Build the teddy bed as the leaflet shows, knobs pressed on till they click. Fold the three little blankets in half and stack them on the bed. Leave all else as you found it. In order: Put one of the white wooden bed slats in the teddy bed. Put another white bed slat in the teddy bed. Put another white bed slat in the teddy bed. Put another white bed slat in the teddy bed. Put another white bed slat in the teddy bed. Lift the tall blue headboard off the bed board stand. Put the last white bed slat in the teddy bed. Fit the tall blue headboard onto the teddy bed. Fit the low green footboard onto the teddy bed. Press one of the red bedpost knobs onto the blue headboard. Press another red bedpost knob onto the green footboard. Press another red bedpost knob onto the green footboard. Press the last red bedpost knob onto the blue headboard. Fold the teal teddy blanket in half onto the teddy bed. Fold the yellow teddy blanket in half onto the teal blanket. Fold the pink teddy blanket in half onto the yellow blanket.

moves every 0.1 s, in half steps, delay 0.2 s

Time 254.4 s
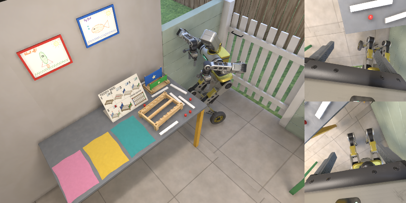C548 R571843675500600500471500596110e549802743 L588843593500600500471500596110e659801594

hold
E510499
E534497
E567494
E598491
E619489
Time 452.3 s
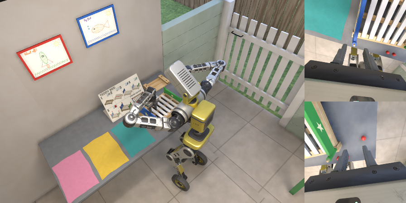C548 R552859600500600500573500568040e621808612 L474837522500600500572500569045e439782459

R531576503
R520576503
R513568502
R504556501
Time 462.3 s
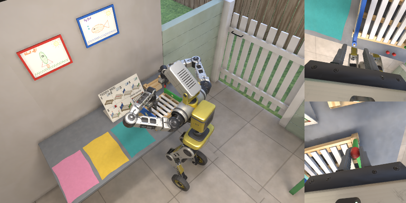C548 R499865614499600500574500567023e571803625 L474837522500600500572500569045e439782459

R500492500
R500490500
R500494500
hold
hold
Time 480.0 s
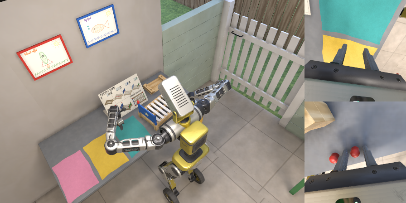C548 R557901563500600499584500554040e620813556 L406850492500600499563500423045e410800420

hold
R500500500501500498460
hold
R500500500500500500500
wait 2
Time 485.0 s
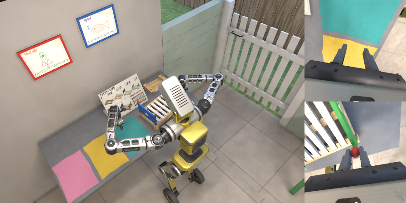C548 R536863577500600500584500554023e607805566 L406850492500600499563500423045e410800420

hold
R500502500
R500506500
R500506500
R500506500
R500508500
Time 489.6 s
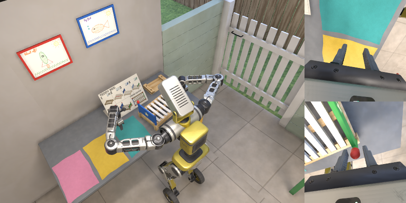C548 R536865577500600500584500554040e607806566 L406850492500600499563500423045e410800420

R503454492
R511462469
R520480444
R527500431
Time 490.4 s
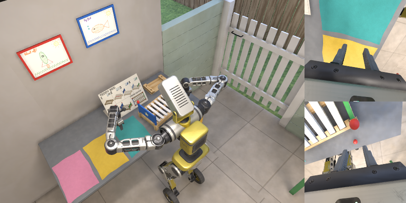C548 R542858560500600501584500554040e614806562 L406850492500600499563500423045e410800420

R506570484e502510501
R505564489e498506503
R504556491e496506507
R503550495
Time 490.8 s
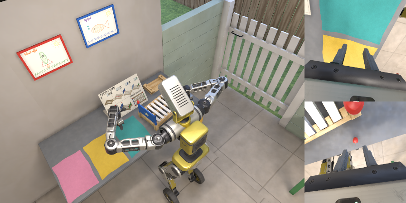C548 R544874555500600500584500553040e615809561 L406849492500600500563500423045e410799420

R502544497
R502534497
R502522497
R501512498
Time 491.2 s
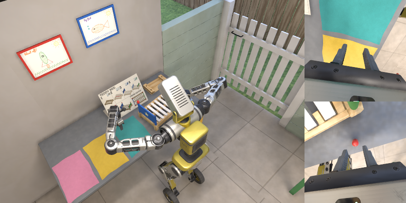C548 R545885554500600500585500553040e614810562 L406850492500600499563500423045e410800420

hold
hold
hold
R500506500
R500516500
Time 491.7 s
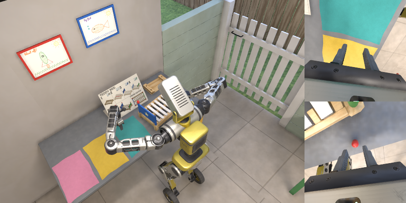C548 R545887553500600500584500554040e613811562 L406850492500600499563500423045e410800420

R500528500
R500534500
R500534500
R499530502
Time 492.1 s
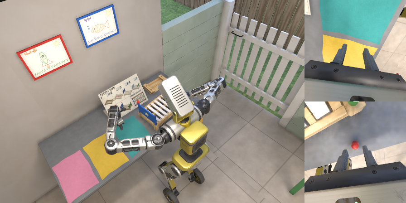C548 R545892553500600500584500554040e612812563 L406850492500600499563500423045e410800420

R500528500
R500526500
R500522500
R500516500
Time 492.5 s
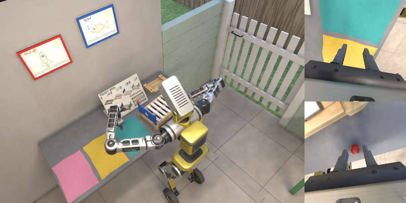C548 R545899553500600500584500553040e610814564 L406850492500600499563500423045e410800420

R500508500
hold
hold
R500500500500500500460
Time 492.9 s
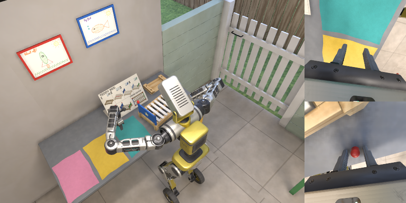C548 R545901554500600500584500553040e609815565 L406850492500600499563500423045e410800420

hold
hold
hold
hold
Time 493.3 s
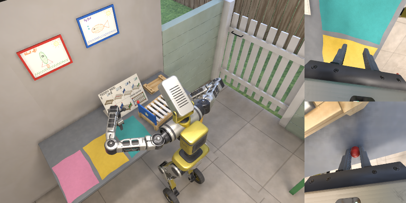C548 R545901554500600500584500553023e609815565 L406850492500600499563500423045e410800420

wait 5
R500490500
R497480501
R496464499
R494450498
R483438496
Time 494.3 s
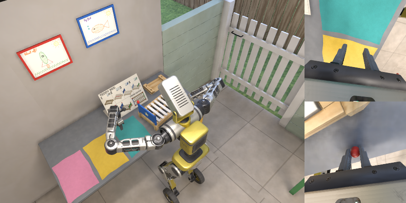C548 R544898554500600500584500553023e609815565 L406850492500600499563500423045e410800420

R471432490e484480513
R458434484e462478525
R448440477e446480534
R443442474e433480532
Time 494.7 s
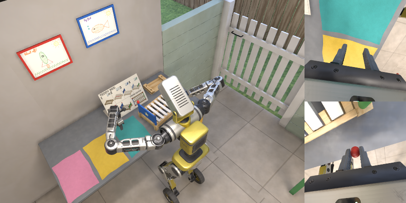C548 R540884552500600500585500553023e609811565 L406850492500600499563500423045e410800420

R442444471e431472531
R442444471e426472525
R442444471
R445444471
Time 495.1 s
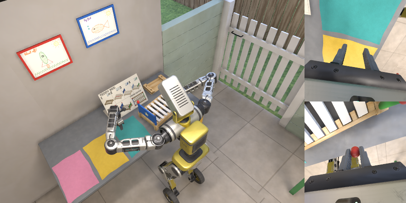C548 R527871546500600500584500554023e595806572 L406850492500600499563500423045e410799420

R443444470
R443444470
R443444470
R445446471
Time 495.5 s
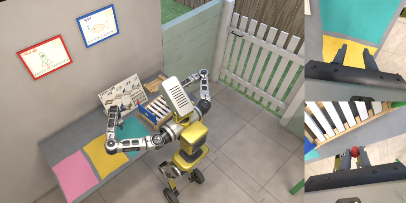C548 R515858539500600500584500554023e578799576 L406850492500600499563500423045e410800420

R443446470
R443452470e433460485
R442462468e435466483
R442474471
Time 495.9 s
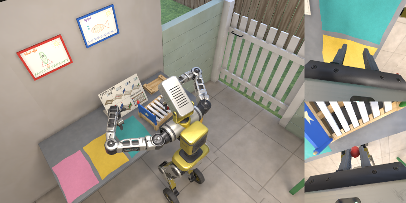C548 R502846532500600500584500554023e563792574 L406850492500600499563500423045e410800420

R444482472
R443490474
R443496474
R447498475
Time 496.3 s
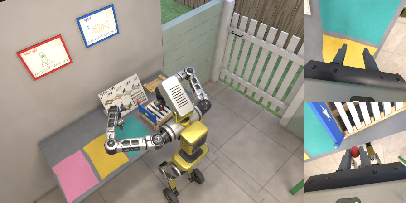C548 R489840525500600500584500554023e548786570 L406850492500600499563500423045e410799420

R455498477
R467498485
R478498490
hold
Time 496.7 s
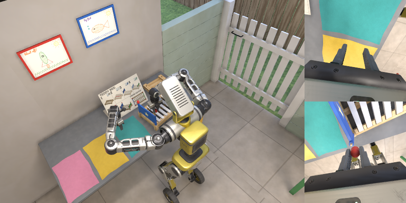C548 R478840520500600500584500554023e536786565 L406850492500600499563500423045e410799420

R498500499
hold
hold
R500508500
R500518500
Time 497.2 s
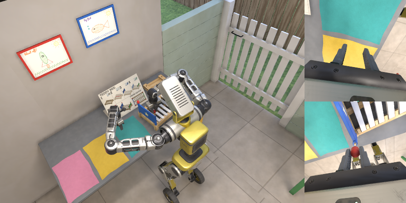C548 R476840519500600500584500554023e533786563 L406850492500600499563500423045e410799420

R500524500
R500526500
R500524500
R500520500
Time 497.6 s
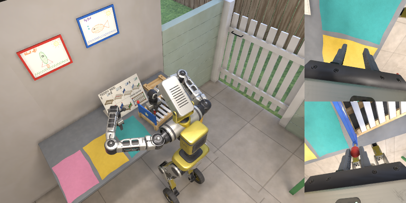C548 R476843519500600500584500554023e533787564 L406850492500600499563500423045e410799420

R500514500
R500510500
R500508500
R500506500e499494497
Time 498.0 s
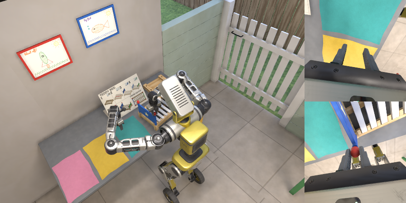C548 R476847519500600500584500554023e533790564 L406850492500600499563500423045e410799420

R500506500e499494497
R500506500e500500500
R500506500e499506502
R500506500e499506502
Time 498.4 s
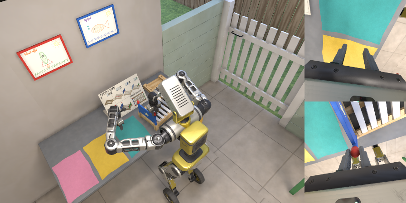C548 R476849519500600500584500554023e533789564 L406850492500600499563500423045e410800420

R500504500e500502500
hold
hold
hold
